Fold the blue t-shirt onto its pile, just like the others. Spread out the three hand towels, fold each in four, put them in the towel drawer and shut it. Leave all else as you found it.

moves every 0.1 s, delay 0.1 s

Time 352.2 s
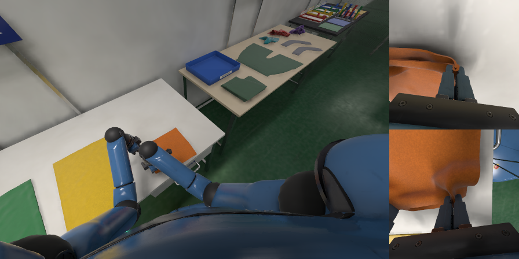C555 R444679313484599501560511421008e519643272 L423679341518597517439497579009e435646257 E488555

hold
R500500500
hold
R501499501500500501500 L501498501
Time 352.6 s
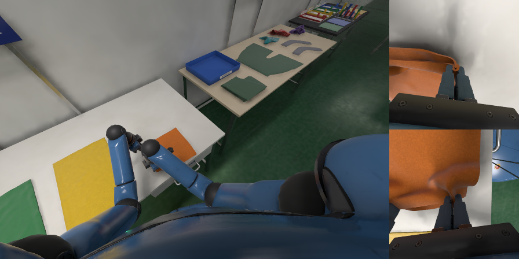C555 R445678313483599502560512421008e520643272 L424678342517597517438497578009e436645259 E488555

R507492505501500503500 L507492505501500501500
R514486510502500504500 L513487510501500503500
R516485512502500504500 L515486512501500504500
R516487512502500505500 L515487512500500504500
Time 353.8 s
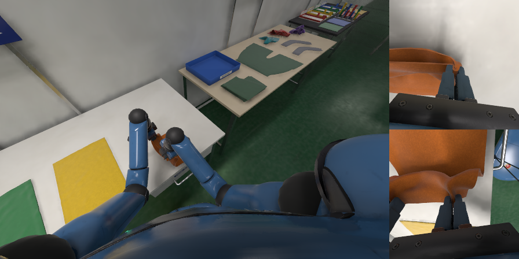C555 R461668325467594506557525422008e531646271 L439667353500599514439489578009e442641271 E488555

R514506511496499505500 L513506511495500507500
R514509511496499504500 L514508511495500507500
R513510510496500504500 L513510510494500507500
R512510509496500504500 L512510510494499506500
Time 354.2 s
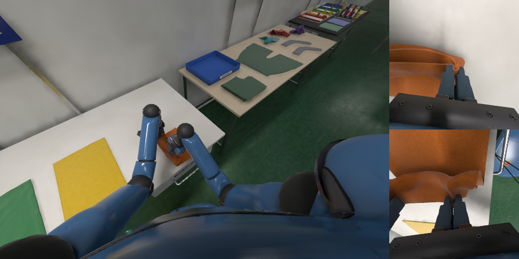C555 R468671331460592500556524421008e535647272 L446671358488599505440489579009e446637278 E488555

R511510509496499504500 L512509509495499505500
R511510508496499504500 L512509509495500505500
R510510508496499503500 L511510508495500505500
R510510508496499503500 L510510508495500504500
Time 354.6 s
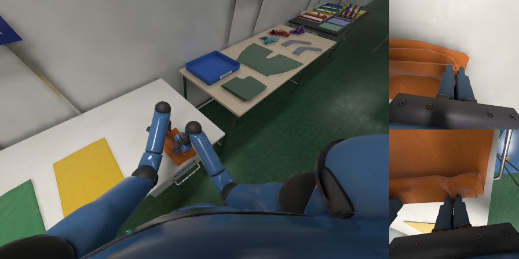C555 R473675335455589493556522420008e538647273 L451675363480598496440491579009e451632286 E488555

R510510507496500503500 L509509508495500504500
R509509507496500503500 L510509508495500504500
R509509507496499503500 L510509508496500504500
R509509507496499502500 L509508508496500504500
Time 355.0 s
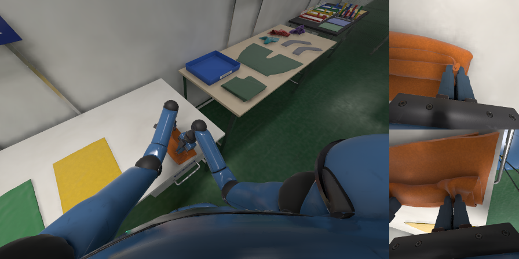C555 R477680338451586487556520420008e539647275 L456680366474596488440493579008e455625294 E488555

R507507505496500502500 L508507506496500504500
R505505504496500502500 L506505505497500503500
R504503502 L503503502498500502500
R502502500499500500500
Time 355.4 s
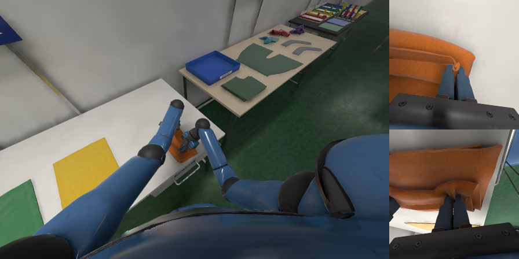C555 R479682340448583482556517419008e539646278 L458682369469593483440495580008e459616301 E488555

hold
hold
R502499500 L501499502
R504497501499499500514 L503496504500500500514
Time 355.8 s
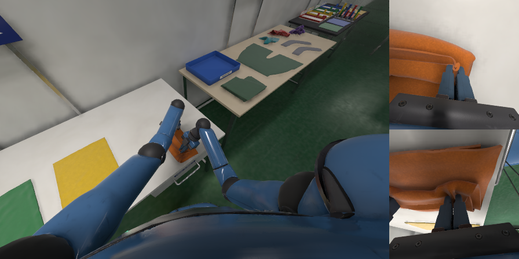C555 R480682340448583482556517419008e540646278 L459682369468593482440495580008e460614302 E488555

R506496502497499502509 L504495505500500500507
R507495502496500503519 L503495505500500500517
R508495501497500503500 L502495507501500499500
R509495501498500503529 L502495507502500498517
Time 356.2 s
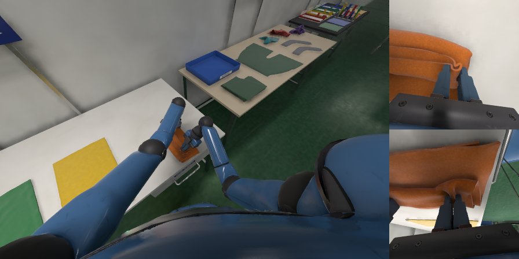C555 R482680341445581478556516419008e540646279 L460680371469593482440495580018e460611304 E488555

R509495501497500503500 L502494507
R509494501498500502532 L502494507502500498503
R507492502 L502492506503500497500
R505490502502500499517 L502490504503501497504
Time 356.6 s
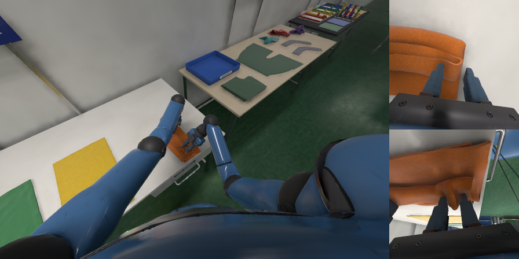C555 R486678341442578476556516419033e542646280 L461678374472595485439495579039e460609306 E488555

R505488502503501498500 L502488503504501497500
R505487501503501498503 L501488503505500497503
R505487501503501499500 L501488502504500497500
R504489502503500499500 L502489503504500497500
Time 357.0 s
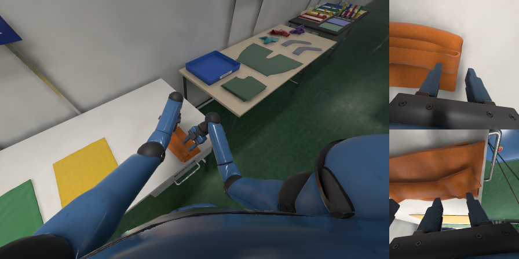C555 R489673342444580480555518419046e542646280 L462673376476597491440492579046e459614303 E488555

R502494501 L501493502
hold
R500500500
hold
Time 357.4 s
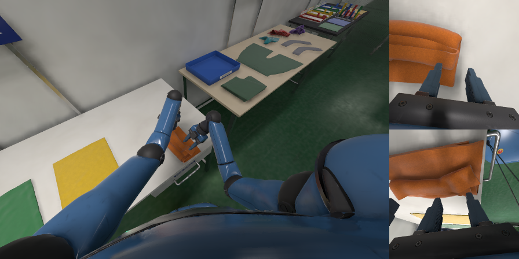C555 R489670343444581481555520419046e542646280 L462670376478597494439491579046e458615302 E488555

R500499500500500499503 L500500499501499500500
R499500501501500496500 L498499498504494498500
R497501502503500493504 L493499495507488497500
R493501503503500491500 L486499491508485496500
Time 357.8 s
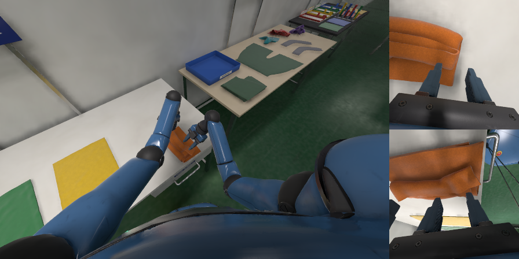C555 R489671343446582482556519419046e541646280 L462670376480598496436490576046e458617300 E488555

R489502504503500491500 L481499487508485496500
R488502505504500491500 L475498483508485496500
R487502505504501491507 L470497480508485496500
R484503504503500490500 L466496477508485497500
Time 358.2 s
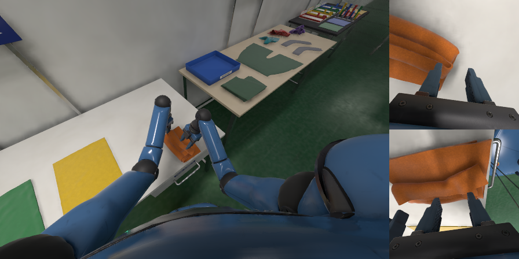C555 R485671345460591487558515420056e538644283 L452669369486599505418486555046e452628291 E488555

R481504503503500489504 L464496476507484497500
R477505502504500488500 L462497475507484496500
R473507502504500488505 L461497474508485496500
R473508502504500489500 L462496474508485497500
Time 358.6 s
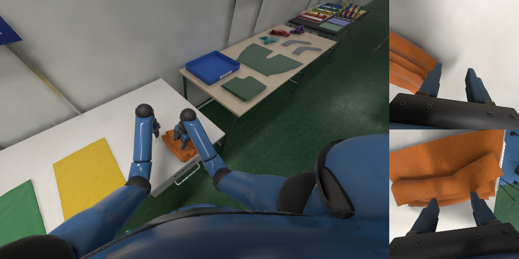C555 R475674347476597491560508421066e530642286 L436667359490598515407486533046e444638277 E488555

R475508502504500489504 L463495476508485497500
R482508501504500489500 L465496477507485497500
R488508501503500489500 L468497479507485497500
R494511501502500493500 L474497483508485496500
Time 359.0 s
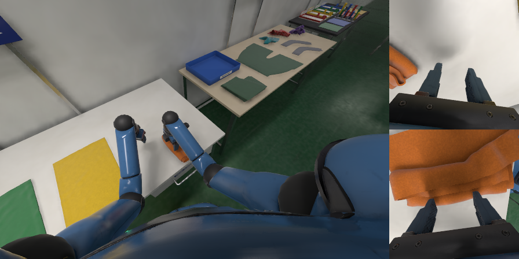C555 R466678348493600497561501421070e521637289 L420666348491597524401488508046e438644265 E488555

R497513501502500497500 L478497486508485496500
R500513501502500498500 L484498490508485497500
R501510501 L490498494507485497500
R503507502501500499500 L495499498504491498500
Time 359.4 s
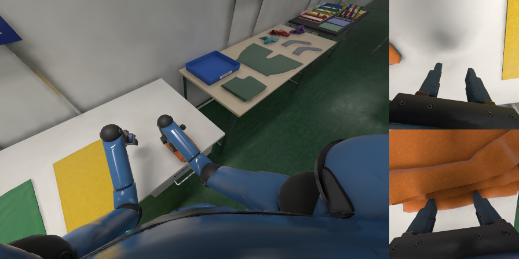C555 R465683348500600499561500421070e517636290 L411665343490593534401495484046e437646256 E488555

R506503505
R509502507
R511501509
R512500509
